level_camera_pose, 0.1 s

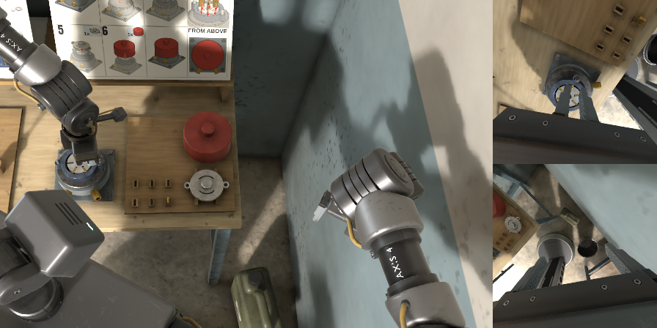R 276 868 291, 0 100 0, 89 0 -45, 110. L -243 1104 527, 0 100 0, 24 0 -97, 17. Camera 1210, 9 90 43, 99 -10 0
R569717323500600500589500455110 L439776382500600500524500403017

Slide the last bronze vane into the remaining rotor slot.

L444775380500600500539500408017
